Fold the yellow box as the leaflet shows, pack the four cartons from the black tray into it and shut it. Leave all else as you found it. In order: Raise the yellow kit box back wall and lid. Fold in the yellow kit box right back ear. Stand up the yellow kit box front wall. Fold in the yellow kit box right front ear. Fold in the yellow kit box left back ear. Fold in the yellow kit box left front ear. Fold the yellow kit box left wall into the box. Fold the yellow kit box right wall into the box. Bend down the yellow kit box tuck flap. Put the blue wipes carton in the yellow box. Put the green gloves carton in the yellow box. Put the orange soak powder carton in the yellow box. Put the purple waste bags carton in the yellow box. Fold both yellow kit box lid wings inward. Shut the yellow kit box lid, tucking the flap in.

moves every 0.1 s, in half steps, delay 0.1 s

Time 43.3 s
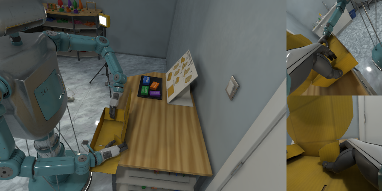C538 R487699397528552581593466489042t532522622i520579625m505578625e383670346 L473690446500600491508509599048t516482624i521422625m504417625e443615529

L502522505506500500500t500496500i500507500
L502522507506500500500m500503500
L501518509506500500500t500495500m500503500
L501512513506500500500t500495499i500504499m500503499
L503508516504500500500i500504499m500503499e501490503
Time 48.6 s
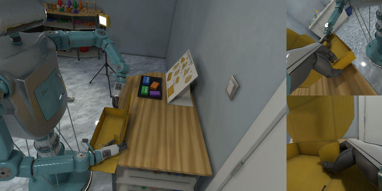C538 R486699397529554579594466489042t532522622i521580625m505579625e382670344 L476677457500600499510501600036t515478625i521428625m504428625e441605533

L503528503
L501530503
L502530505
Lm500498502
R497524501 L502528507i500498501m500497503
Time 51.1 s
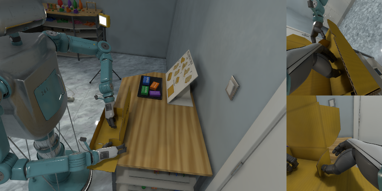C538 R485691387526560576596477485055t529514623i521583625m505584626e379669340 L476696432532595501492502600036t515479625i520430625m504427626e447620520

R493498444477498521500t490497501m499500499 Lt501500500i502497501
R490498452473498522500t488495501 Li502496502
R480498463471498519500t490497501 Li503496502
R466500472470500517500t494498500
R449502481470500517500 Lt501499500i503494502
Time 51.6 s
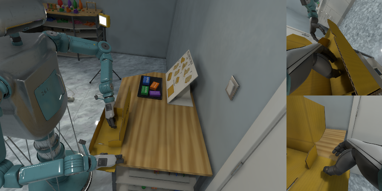C538 R481691372513577562599492489057t519512624i521583625m504584625e380665331 L476696432532595501492502600036t515480624i520430625m504427626e447620520

R438502488469500514500t498499500 L499528508i503494501
R432502494474504512500 Li503493501
R427500501483508506500 Lt500498500
R429502512490508503500 Li503492502
R435504525495504502500
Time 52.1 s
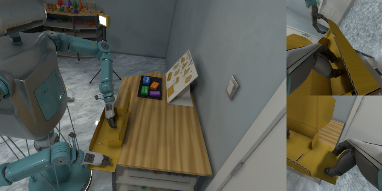C538 R464692368506591541599500486058t516510624i521583625m504584625e369663329 L476696432532595500492502600036t516479624i521430625m504427626e447620520

R460506545497502501500
R491506563 Li503491502
R523506551499504502500 Li503491501
R549504518499508502500 Lt499499499i503490501
R559502501500508500500
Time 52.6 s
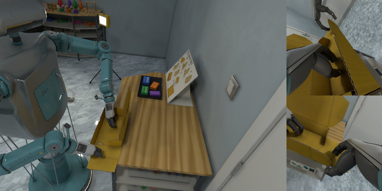C538 R456693379507592538598500482058t516510624i521583625m504584625e363667338 L476696432532595500492503600035t515478624i521430625m504427626e447620520

R562500506 Li503490502
R559498520500498500500
R553498535500492500500 Lt500500501
R533498549496488500500t500502500 Lt500501501i503489502
R504494559484486503500 Li503488503
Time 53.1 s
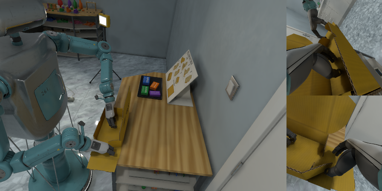C538 R471693384507592538598500481059t515509624i521583625m504584625e379670344 L476696432532595499492503600035t515478624i521430625m504427626e447620520

R491494565480490503500 Li502488502
R494496568482494502500e535502532 Lt501501500i502487502
R499500570487498501500t502500500e543496516
R500504568491500501500t503499500e548492507 Li503486502
R516504549e551490500
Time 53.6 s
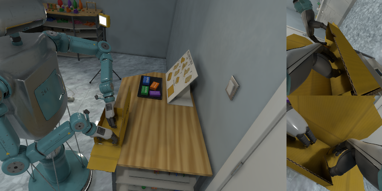C538 R471692400503597525599500489056t513512624i521583625m504584625e389671351 L476696432532595499492503600035t515478624i521430625m504427626e447620520

R538504518t503498500e551488496 Li503485502
R532502488 Lt501501500
R501502468t501498500 Li503485501
R482502457504500500500
R482502451508500501500t499499500 Li503484502
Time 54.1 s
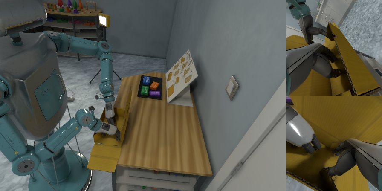C538 R474692404503597523599500489057t517511624i521583625m504583625e396669349 L476696432532595499493504600035t515478624i521429625m504427626e447620520

R488502446511500500500 Li503484502
R492502446513500499500 Lt501502501
R495500445515500499500t499500500
R495500445517500500500
R498500459513500499500
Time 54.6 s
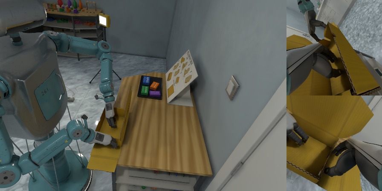C538 R471692390504594533599500489058t516510624i521583625m504584625e387666336 L476696433532595499492503600035t515478624i521429625m504427626e447620520

R501502481507500498500 Li503483501
hold
R503502499
Ri500501500 Lt500503500
R494500487509504499500t500494500i500506500m500506500 L499526504
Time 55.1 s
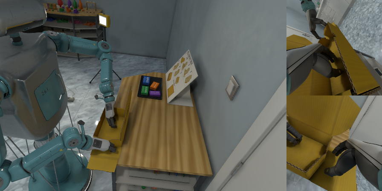C538 R470692385505592539599500489058t515510624i521583625m504584625e383665330 L476696433532595500492503600035t515478625i521428625m504427626e447620520

R483498470523510496500t500488500i500512500m500511500 L499524504
R473498458533514493500t500487500i500513500m500513500 L499522504i503483501
R472498455535516492500i500508500
R472498455535516492500m500504500e427470466
R474496456535516492500
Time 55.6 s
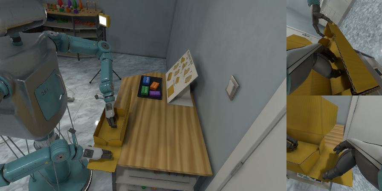C538 R465690377514580559598498478085t515497624i521597626m504597625e370661325 L476696433532595500492503600038t515480624i521427625m504427626e447620520

R471498457534516494500
R471500457533516493500
R464504459526522493500 Lt501500501
R451510460517530494500
R442520466510534497500 Lt501500500i503484502
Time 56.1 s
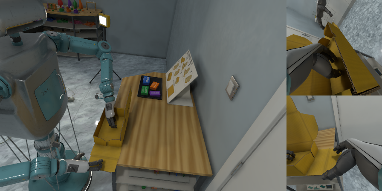C538 R456689367531559574592500461086t515496624i521597626m504597625e352653319 L476696433532595500492502600038t515480625i521427625m504427626e447620520

R444534468503536499500
R456556479500526500500 Lt501500500
R473582492499512502500 Lt500499500
R492572510
R504536529 Li503485501
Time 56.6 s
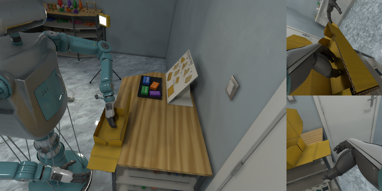C538 R445703361547557567581501442086t515496624i521597626m504597625e334653334 L476696433532595500492503600037t516479625i521427626m504427626e447620521

R511510540 Li503485501
R512504543
R510488529499498497500 L499524502506500502500
R507462509496496494500
R503448499494492487500
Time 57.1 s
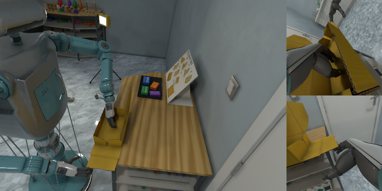C538 R447703370548557567582499443086t515496624i521597626m504597625e335657343 L476696433532595499493503600037t516479625i521427626m504427626e447619521

R498452499494490476500 Lt499500500
R496460505494488470500 Lt499500499
R497466507495486468500
R500468513496486466500
R500470517498486465500 Li503486500
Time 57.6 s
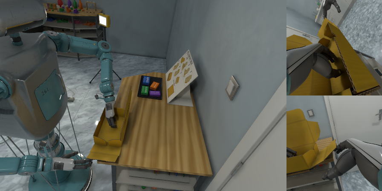C538 R446691371553549569584476452086t515496624i521597626m504597625e334652333 L476696433532595499493503600036t515479624i521427626m504427626e447619521

R502470524500488466500
R504470529503488465500 Lt500500501
R506472536504488465500
R506476541504488465500i501500499 Lt501498500i500497501m500502499
R508480546503488469500 Lt501494499i500503500m500503499
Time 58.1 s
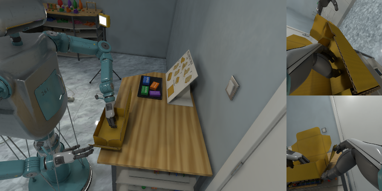C538 R447683379558530575577450460086t515496624i521597626m504597625e341652326 L476696433532595500493503600036t515478624i521427625m504427626e447620520

R511482551503490474500 Li500504500
R513486556503490480500 Lt501495499
R514492559502488484500 Lt501498500i501501501
R522496549498492489500i500500501 L499520508t501500500i501500501m500499500
R534496530493496495500 Lt501501500i501499501
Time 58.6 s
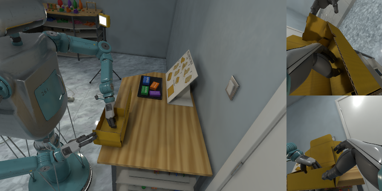C538 R449678394556516582568436466086t515496624i521597625m504597625e350659330 L476696432532595500493503600030t514475624i520430624m504430625e447620520

R539498517487500501500
R540498513480504503500 Lt501502501
R531498514474506505500
R519496518469508510500i500499500 Lt501502501i501498501
R508500518466510511500
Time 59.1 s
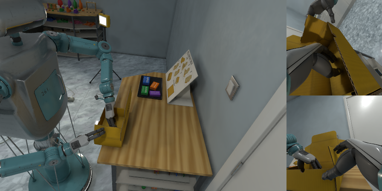C538 R458678398557530576569432476086t515496624i521598625m504597625e355663334 L476696432532595500493503600030t515475624i520430624m504429625e447620520

R504502517464510510500 Lt501503500m500499500
R507504515464506510500
R507504515464502510500
R508506514466498511500
R507506511467492513500
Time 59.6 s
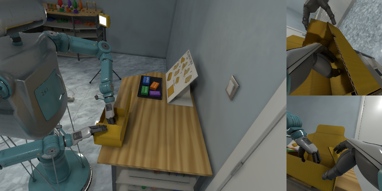C538 R459679402557557558574433494086t515496624i521597625m504597625e350665342 L476696432532595500493503600032t515476624i520430624m504428625e447620520

R505508508467488513500
R506510507467486513500
R506510507469484514500
R506508502469484514500
R502508501469482514500
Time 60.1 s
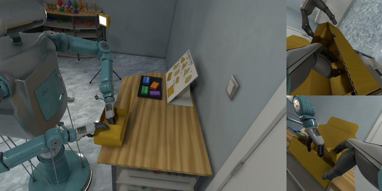C538 R460682403544579544580444521086t515496624i521597625m504597625e359666337 L476696432532595500493503600032t515476624i520430624m504428625e447620520

R500508500471480515500
R501508498472478513500
R501508496474476512500
R502508494475474510500
R505508491478472509500m501498500
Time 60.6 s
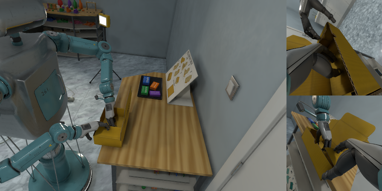C538 R459683401528592528578461549087t515496624i521597625m504599625e375663326 L476696432532595500493503600032t515476624i520430624m504428625e447620520

R508506490480470508500
R508506490480468508500m501497501
R505506493485476505500m501497501
R503504497494488504500m500496501
hold
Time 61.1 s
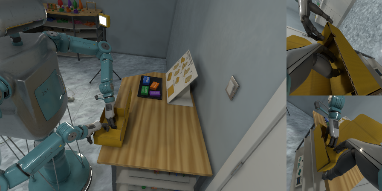C538 R460685399518597518565475572086t515496624i521597625m504598625e391655317 L476696432532595500493503600032t515476624i520430624m504428625e447620520

hold
hold
R502502501499498502500t500501500i500499500
R509502499497486503500t500506500i500495500m500495500 L499524508
R516502497494474504500i500495500 L499528508
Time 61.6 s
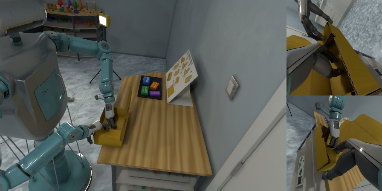C538 R460685399516597518563476574085t515497624i521596625m504597626e392654317 L476696432532595500493503600032t515476624i520430624m504428625e447620520

R520502497494468504500t500505500i500495500
R520504499496468505500t500505500i500495500m500495500 Li501498501
R520504499496468505500t500505500i500495500m500495500 Lt501500501
R519504501494468504500t500505500i500495500m500495500
R518504503493468502500t500505500i500495500m500495500
